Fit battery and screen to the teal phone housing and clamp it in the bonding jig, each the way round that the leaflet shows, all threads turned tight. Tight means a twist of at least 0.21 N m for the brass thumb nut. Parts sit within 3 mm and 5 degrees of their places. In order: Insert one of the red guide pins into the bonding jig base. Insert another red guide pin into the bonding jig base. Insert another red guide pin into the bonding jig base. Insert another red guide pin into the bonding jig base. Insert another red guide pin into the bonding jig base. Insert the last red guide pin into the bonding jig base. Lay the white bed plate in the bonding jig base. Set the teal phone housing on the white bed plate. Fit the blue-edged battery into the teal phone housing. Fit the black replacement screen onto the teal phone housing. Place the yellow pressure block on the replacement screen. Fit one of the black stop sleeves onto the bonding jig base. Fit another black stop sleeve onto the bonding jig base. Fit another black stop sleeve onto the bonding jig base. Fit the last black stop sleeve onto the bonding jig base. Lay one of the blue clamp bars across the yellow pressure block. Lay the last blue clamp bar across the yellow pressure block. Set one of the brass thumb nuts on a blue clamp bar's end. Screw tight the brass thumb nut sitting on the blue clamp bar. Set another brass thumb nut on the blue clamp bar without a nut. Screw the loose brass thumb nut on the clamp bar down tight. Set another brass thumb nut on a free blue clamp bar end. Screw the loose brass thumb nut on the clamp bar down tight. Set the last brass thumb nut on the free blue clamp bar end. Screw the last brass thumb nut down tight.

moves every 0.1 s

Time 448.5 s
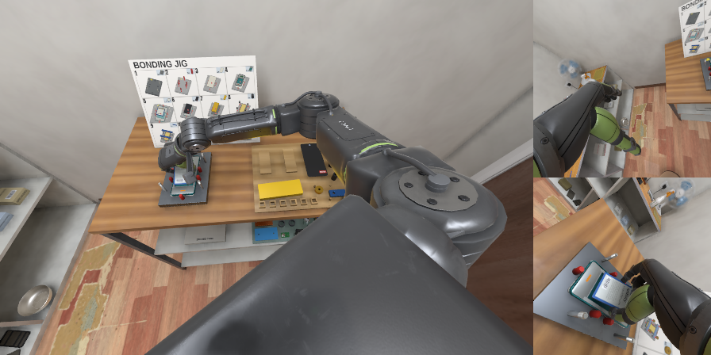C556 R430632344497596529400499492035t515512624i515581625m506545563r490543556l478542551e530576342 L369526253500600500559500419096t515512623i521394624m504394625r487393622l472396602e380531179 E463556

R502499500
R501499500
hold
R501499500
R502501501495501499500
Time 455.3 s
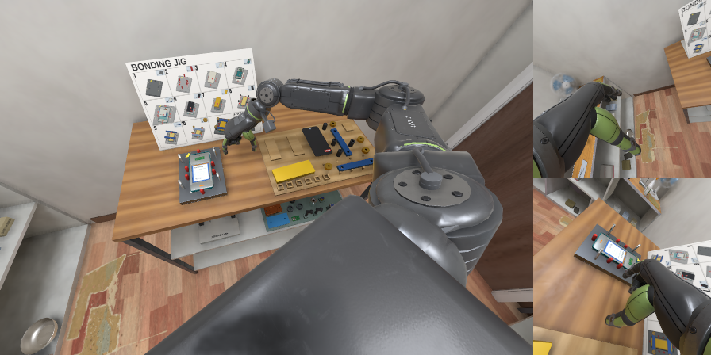C557 R478627362499600501401499486056t515499624i515595626m506543574r490540566l479539560e570569339 L369526253500600500559500419096t515512623i521394624m504394625r487393622l472396602e379531179 E463556

R552503519500498500500
R552503519500498500500
R551503518499497500500
R550503518
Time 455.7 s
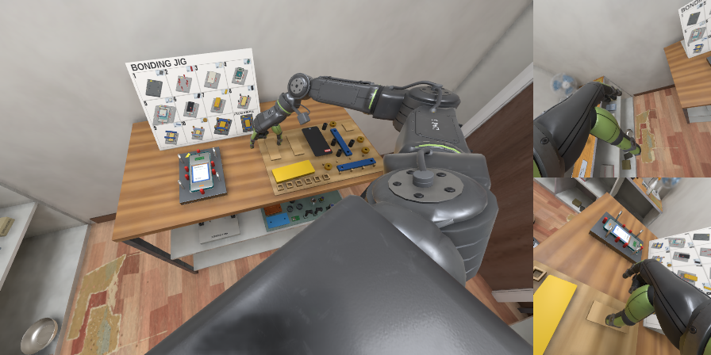C557 R502628371499600500402499482056t515499624i515595626m506543574r490540566l479539560e582566334 L369526253499600499559500419096t515512623i521394624m504394625r487393622l472396602e379531179 E463556

R550502518500498499500e517490491
R551502518500497499500e514490492
R551502519500497500500
R551503519500498500500
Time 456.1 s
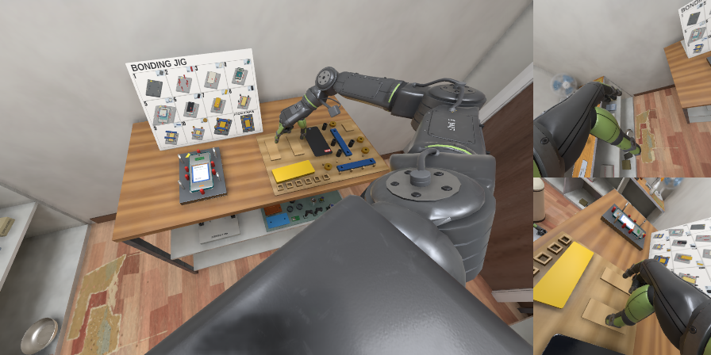C556 R525630379499600500402499479056t515498624i515595626m506543574r490540566l479539560e588563330 L369526253499600499559500419096t515512623i521394624m504394625r487393622l472396602e379531179 E463556

R550504518500498500500
R548505517501497500500
R545506516
R538508513500498499500
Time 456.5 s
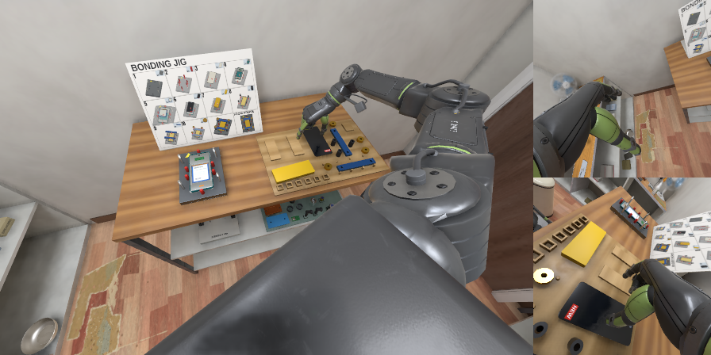C557 R543632386499600501403499476056t515498624i515595626m506543574r490540566l479539560e590563328 L369526253499600499559500419096t515512623i521394624m504394625r487393622l472396602e379531179 E463556

R529510510
R517511506
R508511502
R502507499
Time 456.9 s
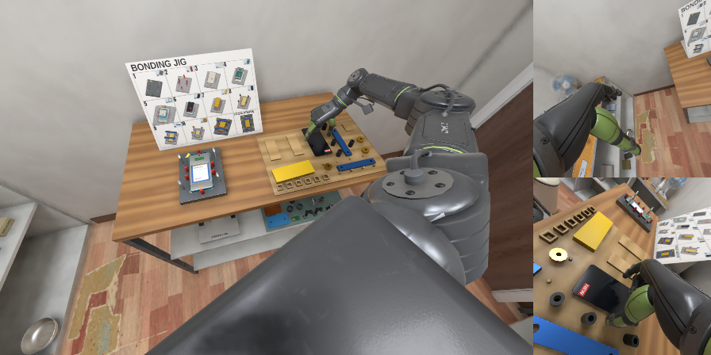C557 R551637389500600500403500475056t515498624i515595626m506543574r490540566l479539560e587566330 L369526253499600499559500419096t515512623i521394624m504394625r487393622l472396602e379531179 E463556

hold
hold
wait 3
R499498499
R498498498
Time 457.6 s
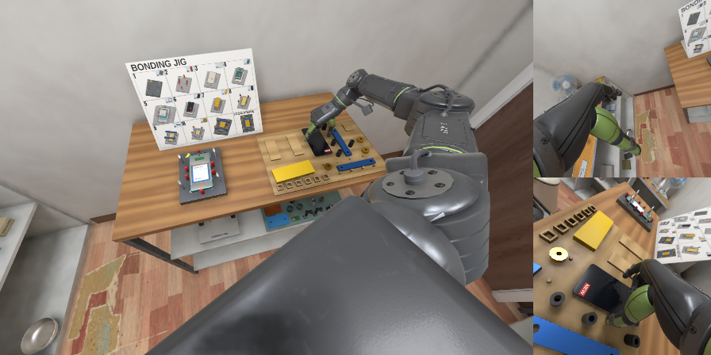C557 R551637389500600500403500475056t515498624i515595626m506543574r490540566l479539560e587567330 L369526253499600499559500419096t515512623i521394624m504394625r487393622l472396602e379531179 E463556

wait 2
R500499499
hold
R500501499
R500506499
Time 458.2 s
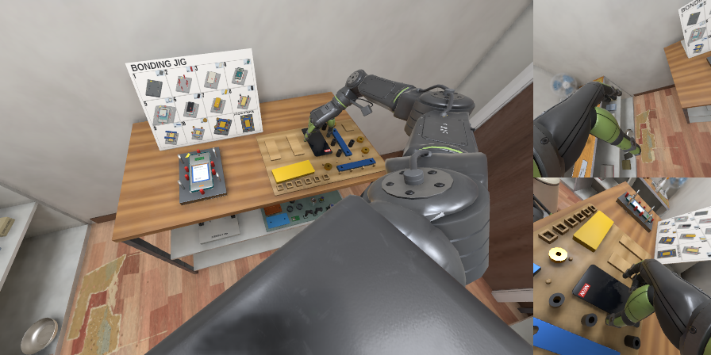C557 R551638389500600500403500475056t515498624i515595626m506543574r490540566l479539560e587567330 L369526253499600499559500419096t515512623i521394624m504394625r487393622l472396602e379531179 E463556

R499510499
R499509499
R500506499
hold
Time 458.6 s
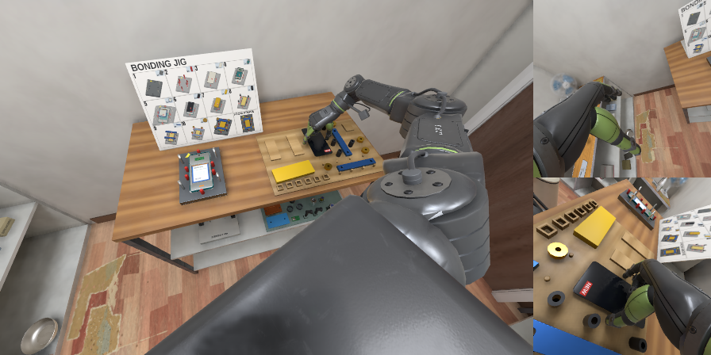C557 R551642389500600500403500475056t515498624i515595626m506543574r490540566l479539560e585569330 L369526253499600499559500419096t515512623i521394624m504394625r487393622l472396602e379531179 E463556

R501500498
hold
hold
Rt500506500i500496500
hold
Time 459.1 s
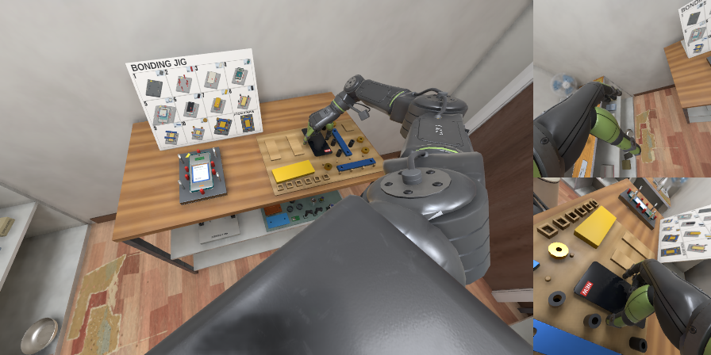C556 R551642388500600500403501475055t515499624i515594626m506543574r490540566l479539560e586569330 L369526253499600499559500419096t515512623i521394624m504394625r487393622l472396602e379531179 E463556

R500500499i500496500
Rt500507500i500495500
hold
Rt500507500i500495500
Rt500507500i500495500
Rt500507500i500495500
Rt500506501r500500499
Rt501508501i501494501m500500497r500500497l500500498
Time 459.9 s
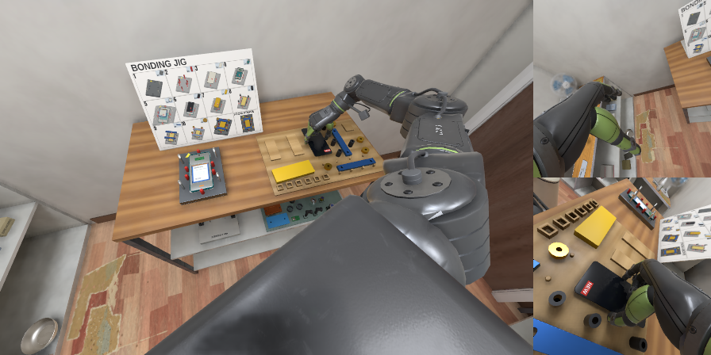C556 R551642389500600500403500475048t514503624i515589625m506543574r490540566l479539560e586569330 L369526253499600499559500419096t515512623i521394624m504394625r487393622l472396602e379531179 E463556

R500496499
R500486499t500509500i500494500m500500497r500500497l501500497
R498474499i500493500m500500497r500500497l501500497
R493462496
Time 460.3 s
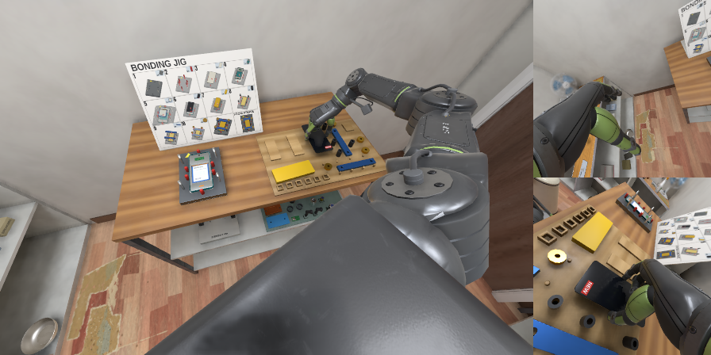C557 R550635388500600500403500475046t515505624i515589625m506543570r490540562l479539556e587566329 L369526253499600499559500419096t515512623i521394624m504394625r487393622l472396602e379531179 E463556

R484458492501500501500m500500497r500500497l500501498e513481494
R472462488e510482495
R461472485501500500500
R455481483501500500500t501507500m500501498r500501499l500501499
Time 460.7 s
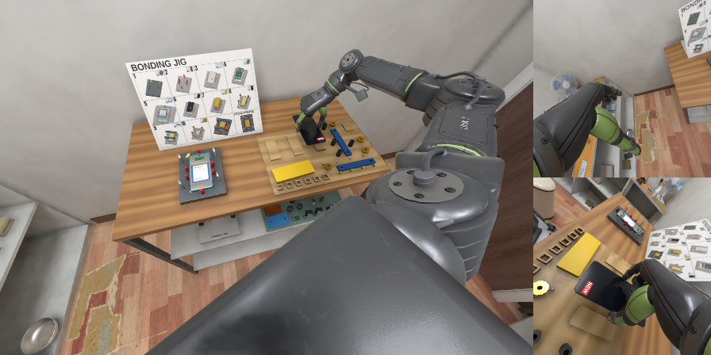C556 R536621384500600502403500475046t514505624i515589625m506543567r490540560l479540555e591559328 L369526253499600499559500419096t515512623i521394624m504394625r487393622l472396602e379531179 E463556

R452489482
R451494481501500501500
R451497481502500501500
R451498481
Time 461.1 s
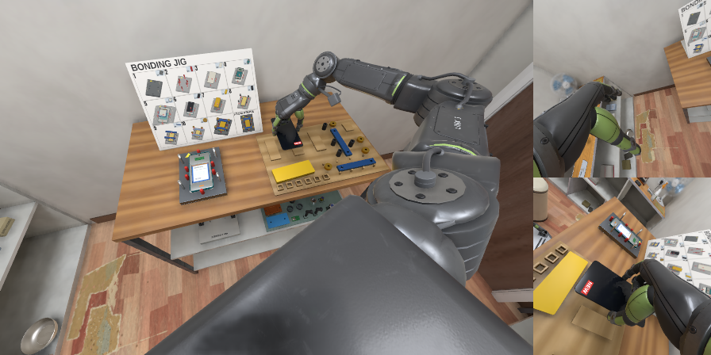C557 R515619376499600504403500475047t515505624i515589625m506544566r490541559l479541554e589561330 L369526253499600499559500419096t515512623i521394624m504394625r487393622l472396602e379531179 E463556

R451498481501501501500
R451498481
R451498481501500501500e478506513
R452498481502500501500
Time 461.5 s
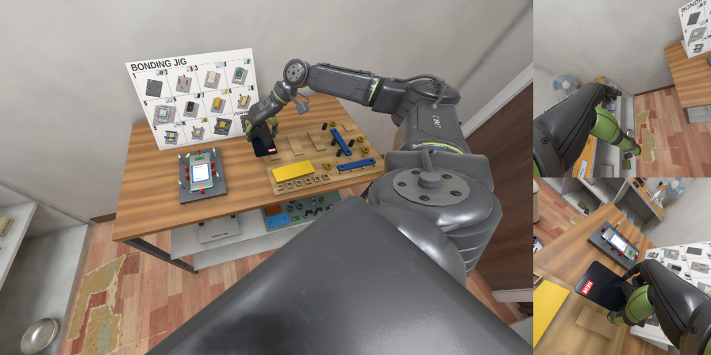C557 R494619368499600505403500475047t515505624i515589625m506544566r490541559l479541554e581564335 L369526253499600499559500419096t515512623i521394624m504394625r487393622l472396602e379531179 E463556

R452499481
R452499481501500500500 L501499499
R452499481501500501500
R452499481502500501500
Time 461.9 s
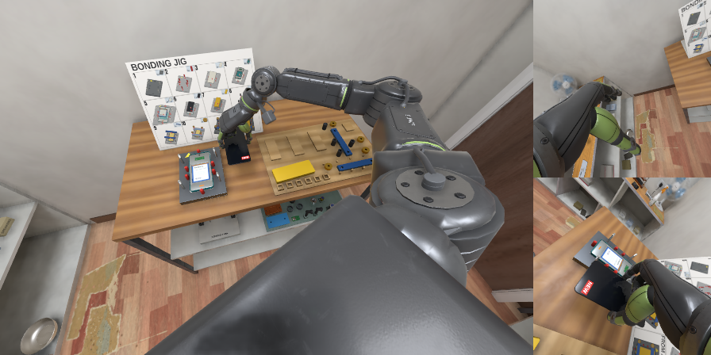C557 R472619361498600507403500475047t515505624i515589625m506544566r490541559l479541554e568568340 L369526253499600499559500419096t515512623i521394624m504394625r487393622l472396602e379531179 E463556

R452500481e463504510
R452501481
R454505482501500501500
R458511483502500501500
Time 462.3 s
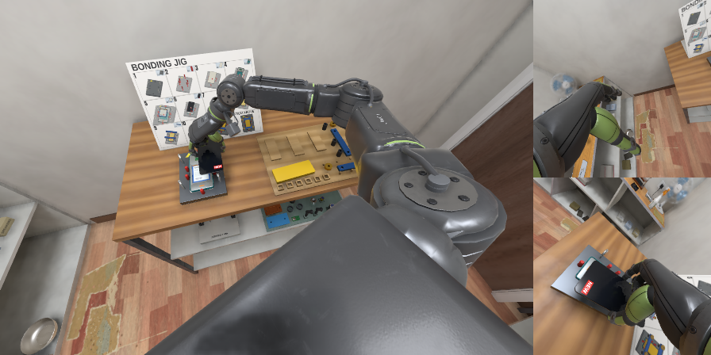C557 R452621353498600508403500475047t515505624i515589625m506544566r490541559l479541554e551570344 L369526253500600499559500419096t515512623i521394624m504394625r487393622l472396602e379531179 E463556

R466516486
R477520491
R488521495
R496517498
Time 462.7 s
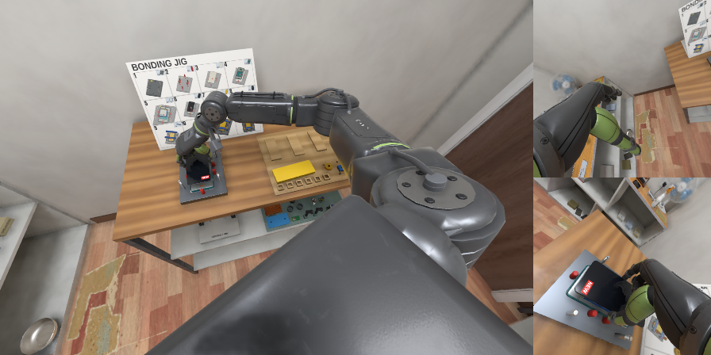C557 R442630350498600509403500475047t515505624i515589625m506544566r490541559l479541554e540575343 L369527253500600500559500419096t515512623i521394624m504394625r487393622l472396602e380531179 E463556

R501511499
R502505500
hold
hold
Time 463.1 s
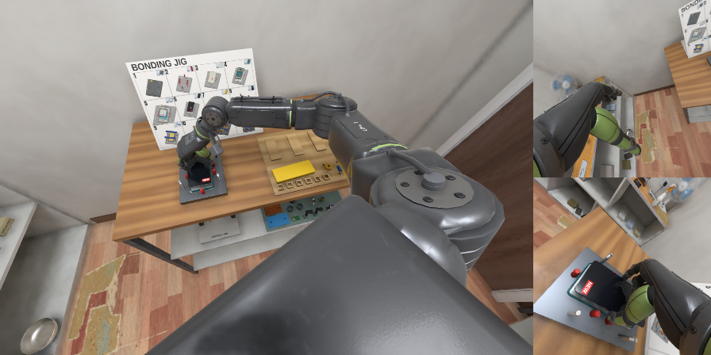C557 R442632350497600509403500475047t515505624i515589625m506544566r490541559l479541554e540577343 L369526253499600500559500419096t515512623i521394624m504394625r487393622l472396602e379531179 E463556

hold
hold
hold
R503498500
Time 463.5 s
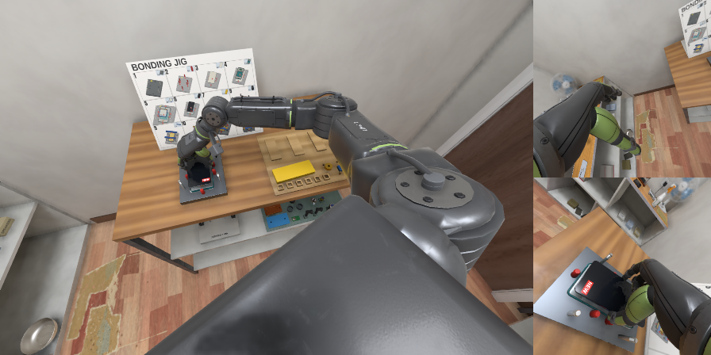C557 R442632350497600509403500475047t515505624i515589625m506544566r490541559l479541554e540577343 L369526253500600500559500419096t515512623i521394624m504394625r487393622l472396602e379531179 E463556

hold
hold
hold
R501500500
R501503500501501500500
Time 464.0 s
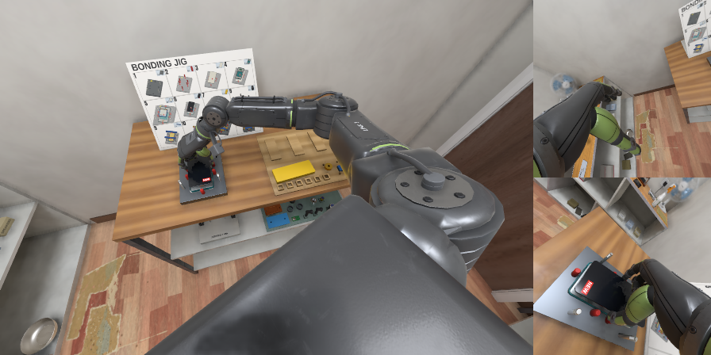C557 R443632350497600510403500475047t515505624i515589625m506544566r490541559l479541554e540577343 L369526253500600500559500419096t515512623i521394624m504394625r487393622l472396602e379531179 E463556

R502504499
R502505499501500501500
R502505500501500501500
R501504500t499507500
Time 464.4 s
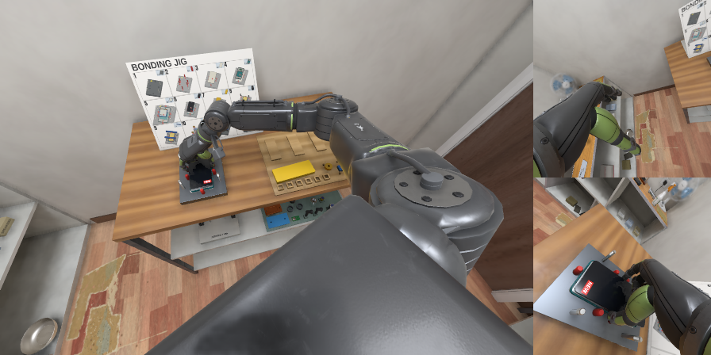C556 R443635350497599511403499476047t515505624i515589625m506544566r490541559l479541554e541578342 L369526253500600500559500419096t515512623i521394624m504394625r487393622l472396602e379531179 E463556

R501503500
R501502499
R501501499
R501500499
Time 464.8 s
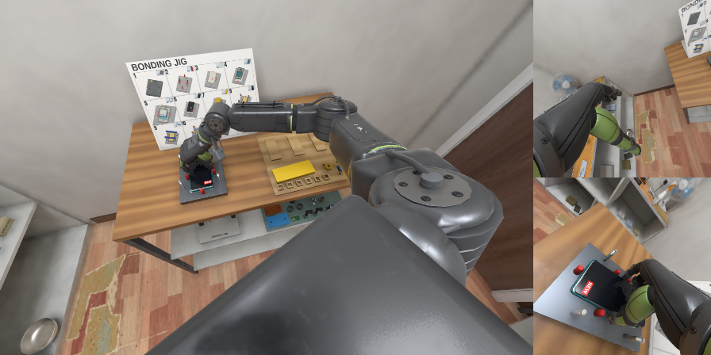C557 R443636350497599511403499476047t514505624i515589625m506544566r490541559l479541554e540579342 L369526253500600500559500419096t515512623i521394624m504394625r487393622l472396602e379531179 E463556

R502500498
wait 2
Rt501506500i500494500
Rt500503500i500497500
Rt500499500i500501500
Rt500497500i500503500
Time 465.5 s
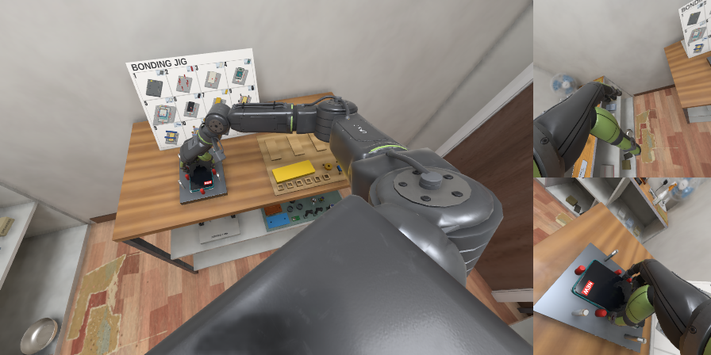C557 R443636349497599511403499476048t514504624i515590625m506544566r490541559l479541554e541579342 L369526253500600500559500419096t515512623i521394624m504394625r487393622l472396602e379531179 E463556

Rt500495500i500505500
hold
Ri500502500m500499503r500500502l500500502
Rt501499500m500499505r500500503l500500503
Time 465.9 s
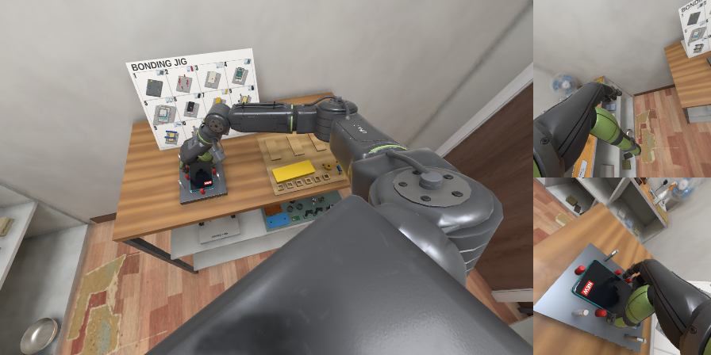C556 R443636349497599511403499476054t514500624i515594625m506544566r490541560l479541554e541579342 L369526253500600500559500419096t515512623i521394624m504394625r487393622l472396602e379531179 E463556

Rm500500506r500500504
R501499501496500499500m500500505e495497501
R500499502490500497500l500500502
R499498501491500498500m500500502r499500502
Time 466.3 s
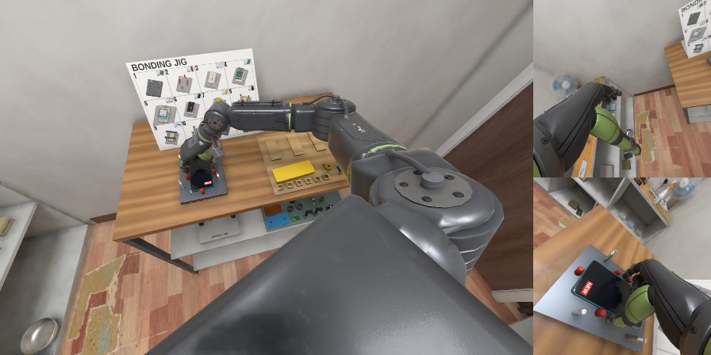C556 R443636350498600507403500476054t515500624i515594625m506544573r491541563l478541557e539578342 L369527253500600500559500419096t515512623i521394624m504394625r487393622l472396602e379531179 E463556

hold
Rm500500501l500499501
R502499500500500500500r500499501
hold
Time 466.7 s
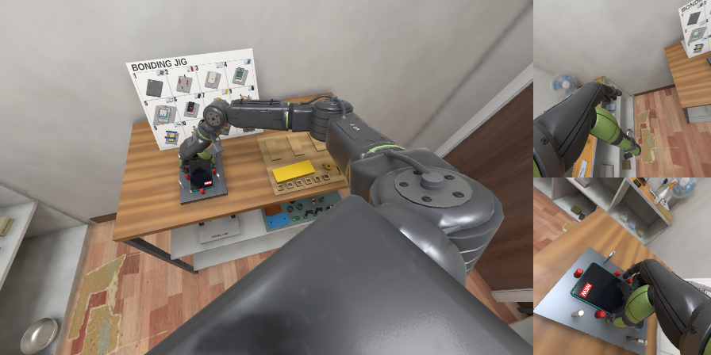C557 R443636349499600501403499476054t515500624i515594625m506544574r490541565l478540559e538578342 L369527253500600499559500419096t515512623i521394624m504394625r487393622l472396602e380531179 E463556

R501499500t500504500i500497500l501499501
Rt500507500i500494500
hold
hold
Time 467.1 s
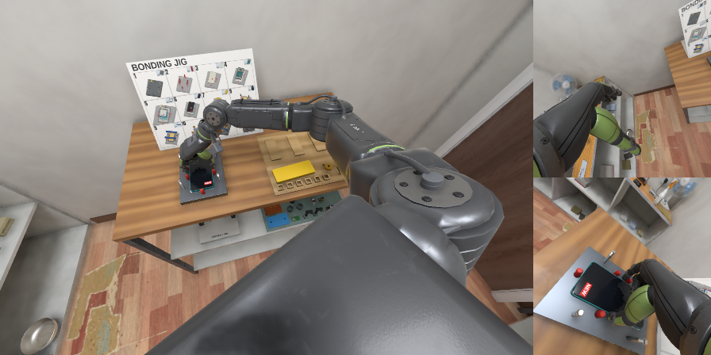C557 R443636349500600501403500476048t515504624i515590625m506543574r490540566l479539560e538578342 L369527253500600500559500419096t515512623i521394624m504394625r487393622l472396602e379531179 E463556

Ri500498500
hold
Rt500502501
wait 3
R501500501t500501500i500497500
Rt500503500i500495500m500500498r500501498l500501498
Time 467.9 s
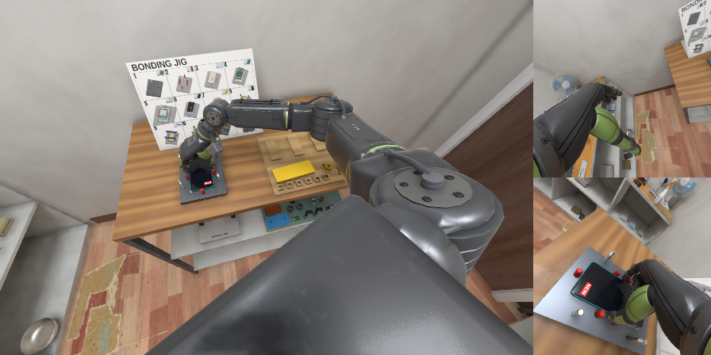C556 R443636350500600501403500476045t515506625i515587625m506543574r490540566l479539560e538578342 L369527253500600500559500419096t515512623i521394624m504394625r487393622l472396602e379531179 E463556

Rm500500497r500500497l500500497
R501500499t500504500i500496500m500500497
R502500498t500503500m500500497r500500497l500500498
R502500498t500502500
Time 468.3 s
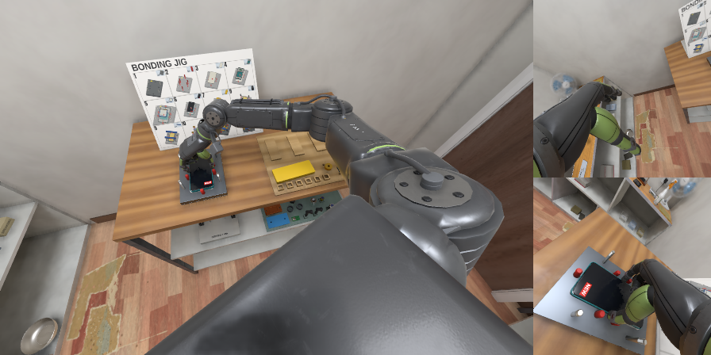C556 R442636350499600501403500476043t515506625i515585625m506544571r490540563l479539557e538578342 L369527253500600500559500419096t515512623i521394624m504394625r487393622l472396602e379531179 E463556

Ri500499500m500500499r500501500
Rt500501500m500500501
R501500500l501500501
Rt500501500m500500502r500500501
Ri501500500r500500502l501500502
hold
Rm500500501l500500501
Rt501500500
Ri500501501m500500501
Rt500497500i499505501m500500501r500499501l500500501
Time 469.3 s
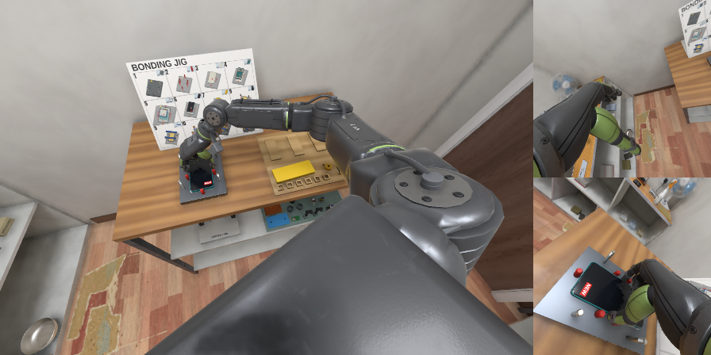C556 R443636350499600501403500476044t515505625i515585625m506543573r490541564l479539558e538578342 L369527253500600500559500419096t515512623i521394624m504394625r487393622l472396602e379531179 E463556

Rt500495500i500508500m500500502
Ri500507500r500500502
Rt500496500r500500501
Rt500499500
hold
R501498500
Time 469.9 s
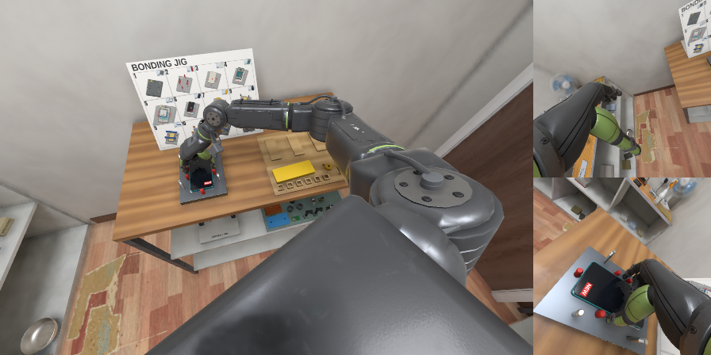C557 R443636349500600501403500476053t515500625i515593626m506543574r490540566l479539559e538579342 L369527253500600499559500419096t515512623i521394624m504394625r487393622l472396602e379531179 E463556

R501495500
R501490500
R502487500
R504488499
